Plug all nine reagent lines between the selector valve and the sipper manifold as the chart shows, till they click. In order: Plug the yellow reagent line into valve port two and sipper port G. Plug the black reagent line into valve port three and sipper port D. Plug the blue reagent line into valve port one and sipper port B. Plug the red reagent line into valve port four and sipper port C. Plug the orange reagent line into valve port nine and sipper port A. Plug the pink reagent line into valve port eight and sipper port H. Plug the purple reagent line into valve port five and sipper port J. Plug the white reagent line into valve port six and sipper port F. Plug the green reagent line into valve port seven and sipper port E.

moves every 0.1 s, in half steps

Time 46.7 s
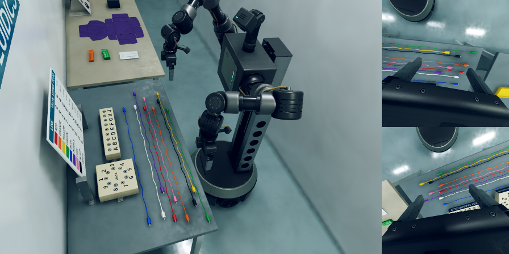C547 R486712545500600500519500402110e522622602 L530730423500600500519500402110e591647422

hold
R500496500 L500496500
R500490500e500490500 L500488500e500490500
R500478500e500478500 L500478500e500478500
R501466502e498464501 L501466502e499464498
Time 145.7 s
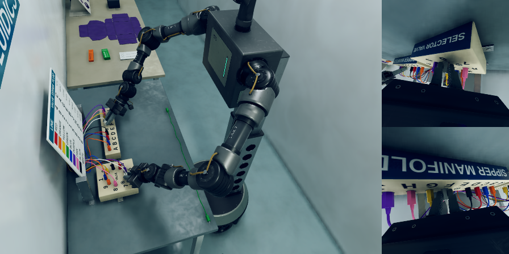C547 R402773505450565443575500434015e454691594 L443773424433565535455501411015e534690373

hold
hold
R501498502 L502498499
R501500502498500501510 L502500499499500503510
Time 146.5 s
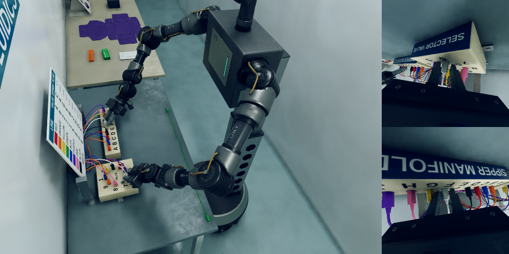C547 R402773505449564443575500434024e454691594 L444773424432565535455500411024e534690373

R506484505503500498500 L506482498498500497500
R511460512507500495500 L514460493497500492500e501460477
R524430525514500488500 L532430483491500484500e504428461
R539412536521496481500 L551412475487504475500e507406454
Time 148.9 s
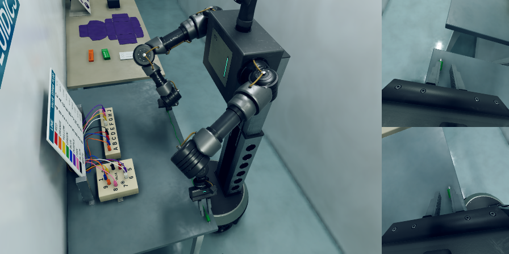C547 R481777552483579559596500528024e455677529 L537777382520579442405500468024e512677383

R516516513508494502500 L520516491491504497500
R510510508506496501500 L514510495
R505506504 L506504498497502499500
R503502501
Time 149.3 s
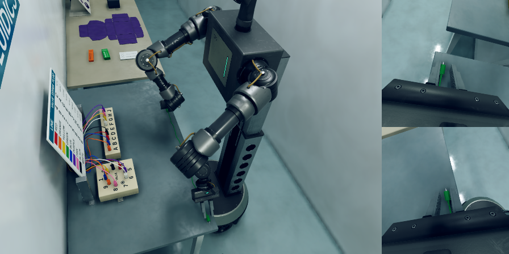C547 R483779554481576562595500530024e459682526 L539779381520577439405500469024e511682385

hold
hold
hold
R500518500 L502520503502498499500
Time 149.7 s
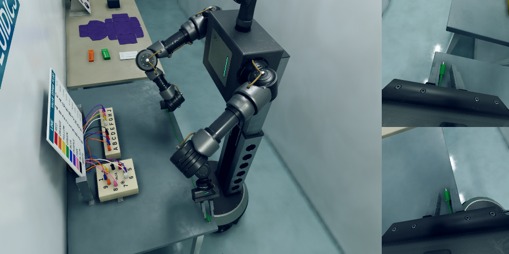C547 R482779554481577562595500530024e459682526 L539779381520577439405500469024e511682386

R499536503498498501500e509534513 L503536505502496499500
R499542503e511542516 L504542502
R499532503e510532515 L501532502
R500520500 L501518502
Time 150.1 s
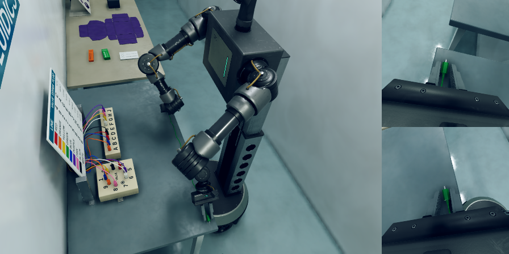C547 R482786554480577561595500531024e460688528 L540786381521577439405501468024e513686387

R500508500500500500500
hold
R502500499500500500477 L500500500500500500477
hold
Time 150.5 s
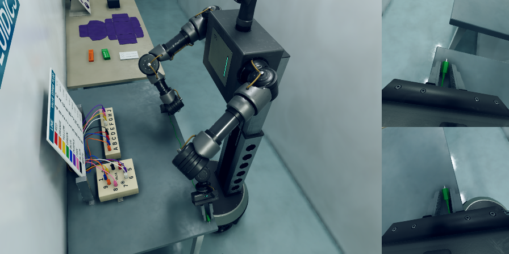C547 R482787554480577561595500531017e461689529 L540787381521577439405501468017e513687387

R500500500
hold
hold
hold
R492484496494502499500 L491484504506498501500
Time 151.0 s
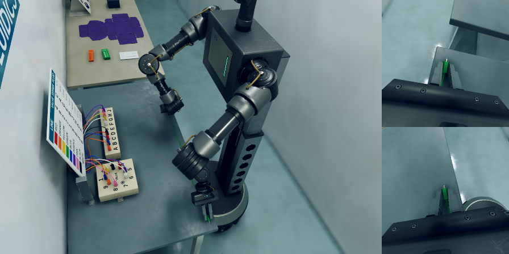C547 R482787554480577561595500531015e461689529 L540787381521577440405501468015e513687387

R483462493488506496500 L478462510512496504500
R465432485477510494500 L458432520523492509500
R450410481467514491500 L442408528530490511500
R437394473462518490500 L427392531536486514500
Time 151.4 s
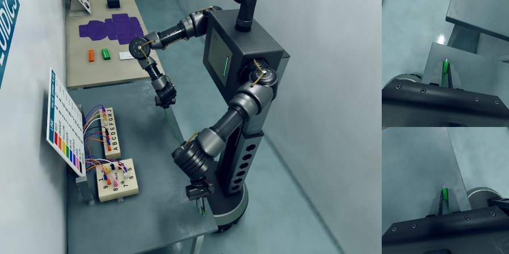C547 R475773551487587548597501524015e450674538 L531773385519586453407500463015e514672378

R428390469460522491500 L418388532537484516500e548362428
R416392463461526493500 L404390530539482517500
R408398459462526494500 L396398528536480517500
R398406454463528496500e493416634 L386406525533478516500
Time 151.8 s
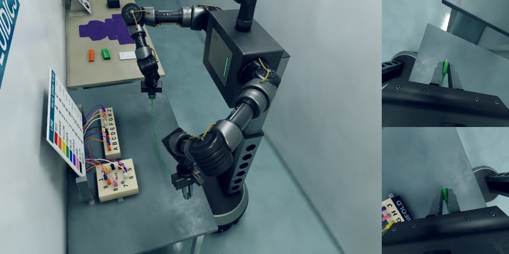C547 R459752543498597526600500508015e440648562 L512752391513597478412501452015e524648366

R391414454466530499500e502438620 L379414522531476517500
R380424456467532501500e509450594 L375422516527476518500
R376428457468532503500e510454568 L371428514525476519500
R370434459472532505500e509464545 L369436508522478519500
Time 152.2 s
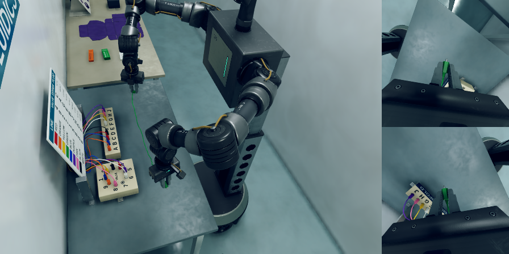C547 R436738534501600504599500486015e441637581 L488737394503600497421501439015e528637365

R367442463475532505500e507478527 L370442505521478517500
R361446464476530507500e504486512 L366446500519478516500
R361452467476530507500e501494497 L365452498517478517500
R359456464475530510500e496504481 L362458500516476520500
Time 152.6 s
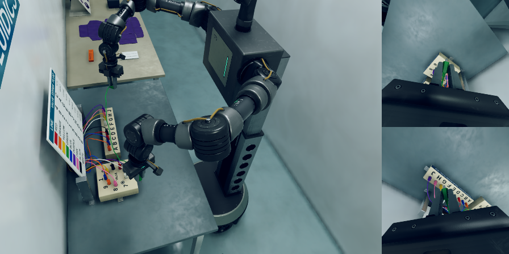C547 R410727527497599488594499466015e442633584 L462727394492599509431501428015e522634369

R363464456475532513500e495508467 L362464505518476522500
R371476433473534517500 L360474519520474525500
R392492410469536519500 L366490534522472531500
R433516386465536524500 L388516556524472535500
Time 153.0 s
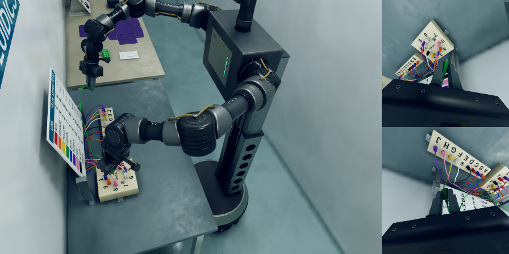C547 R386723514483594472584499446015e441637576 L436723398472594519445501417015e514637374

R479540374465534527500 L418540571523476537500e499570496
R527568387466526528500 L461568578521482537500e519582482
R555588414469518526500 L498588572518486536500e537594472
R571610458473508524500e510604542 L533608555517492532500e555604467
